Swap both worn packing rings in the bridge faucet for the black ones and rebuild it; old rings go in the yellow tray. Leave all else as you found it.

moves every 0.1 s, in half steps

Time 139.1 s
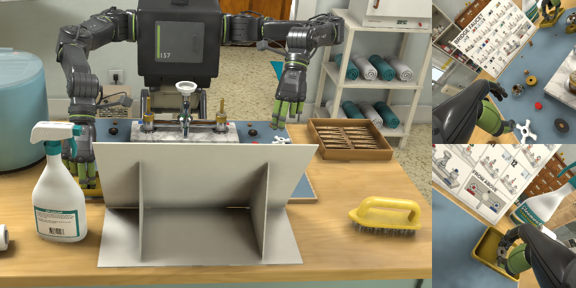C530 R437677505500600500510500401018t515530624i524563625m506563625r490543556l478542551e408627601 L555657558500600500525500597051t515486625i524420626m506420625r490460566l479461560e598620647

hold
hold
Rt501515495i498492497m500493497
R499494503t500505499i499497499m500497499
R499488503t500499500i500501500m500501500
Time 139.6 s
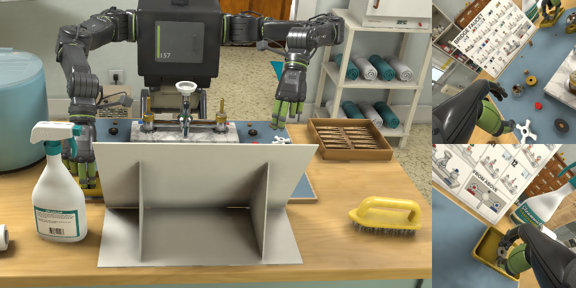C530 R437677505500600500510500401018t515530624i524563625m506563625r490543556l478542551e408627601 L555657558500600500525500597051t515486625i524420626m506420625r490460566l479461560e598620647

R499478503t500497500i500503500m500503500
R499468504t500496500i500505500m500505500
R502460506t500495500i500506500m500507500r500498503l501498503
R517452518499498498500m500505500r500499503l501497505
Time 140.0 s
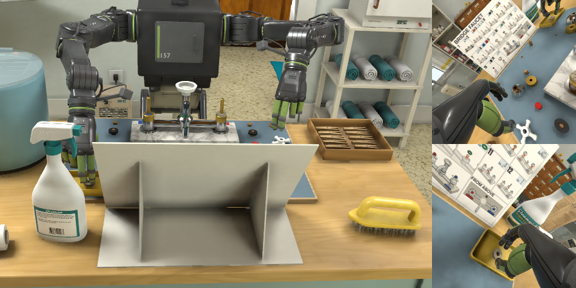C530 R437672505500600500510500401026t515526624i524567625m506567625r490543556l478542551e409624602 L555657558500600500525500597051t515486625i524420626m506420625r490460566l479461560e598620647

R534446533500494500500t500498500r500498506l501498506
R547438545500488500500r500499503e484452516
R559432554500486500500r500500502l501500504
R564432558500484500500r500500502l501499502
